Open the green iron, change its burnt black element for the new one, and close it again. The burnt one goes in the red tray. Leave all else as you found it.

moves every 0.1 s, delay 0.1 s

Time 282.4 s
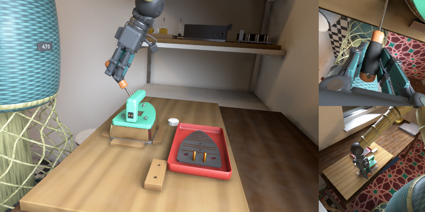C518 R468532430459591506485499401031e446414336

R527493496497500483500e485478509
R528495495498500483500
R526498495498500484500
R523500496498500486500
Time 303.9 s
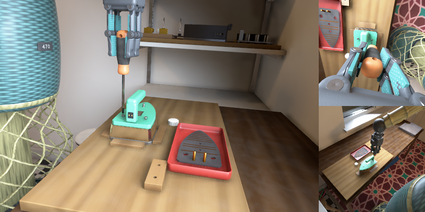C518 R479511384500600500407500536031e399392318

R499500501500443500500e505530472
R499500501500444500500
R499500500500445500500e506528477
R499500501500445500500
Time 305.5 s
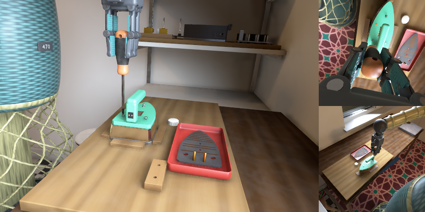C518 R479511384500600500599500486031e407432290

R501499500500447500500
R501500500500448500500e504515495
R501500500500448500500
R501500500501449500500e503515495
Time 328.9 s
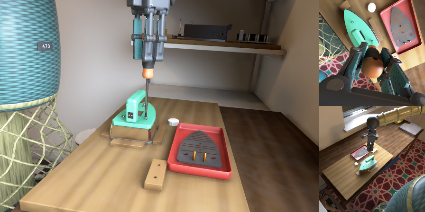C518 R494512382500600500547500412031e414429295

R499502501500553501500
R500502502500553501500e499482511
R500502502500552501500
R501502501500553500500e498481512
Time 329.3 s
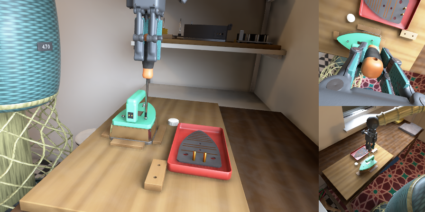C518 R494512383500600500470500405031e413422299

R501502501500554500500
R501501500501555500500e497479515
R501501500500555500500e496479515
R501501500500555500500
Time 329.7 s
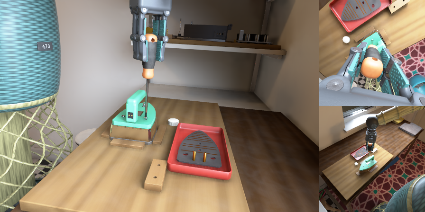C518 R494512382500600500410500457031e412412305

R501501500500555500500e497475522
R501501500500549500500
R501501500500529500500e499486513
R500501500500510500500
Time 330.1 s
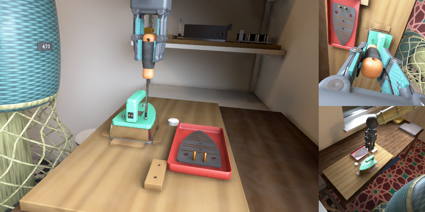C518 R494512382500600500403500525031e410402314

hold
hold
R500498501499499500490
R500495502499496500500
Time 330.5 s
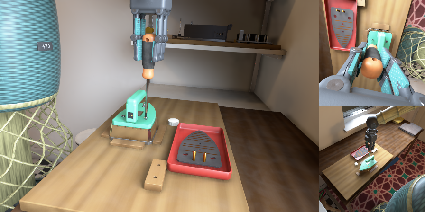C518 R494512382500600501406500534031e410401315

R499494502500477500500e501511490
R499496502500456500500e502522480
R499499500500446500500e504526478
R498500500500445500500e504526479
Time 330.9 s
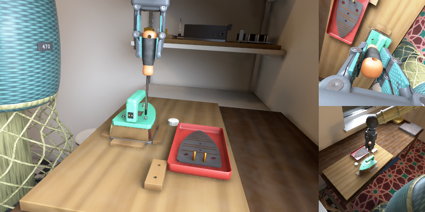C518 R494510383500600500401500489031e410405311

R498500501500445500500e504525481
R498500501500445500500
R499500499500446500500e503523485
R498500499500447500500
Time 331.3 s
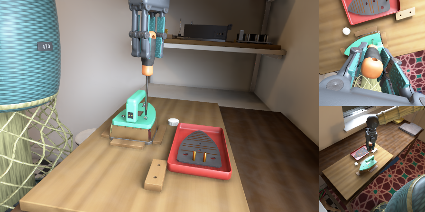C518 R493510383500600500433500426031e412415303

R499500499500448500500e503522486
R499500499500448500500
R500501498500448500500e503520489
R500500499500448500500
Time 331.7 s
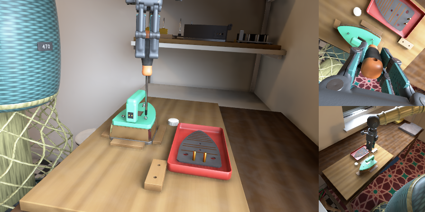C518 R493511382500600500517500401031e413424297

R500500499500447500500e503518491
R500500499500447500500
R501500499500448500500e503518492
R502500499500448500500
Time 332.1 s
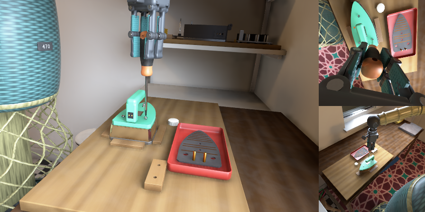C518 R493511382500600500582500443031e414432293

R502500499500448500500e503516494
R501500500500448500500
R501500500500448500500e503515494
R502500500500448500500
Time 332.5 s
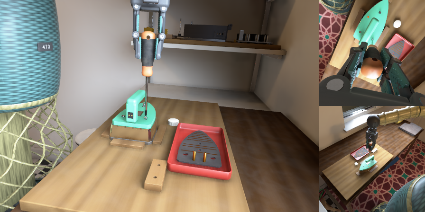C518 R494511381500600500598500518031e415439291

R503500501501447500500e504514496
R502500502500448500500
R501500502500448499500e504513497
R501499502500453499500
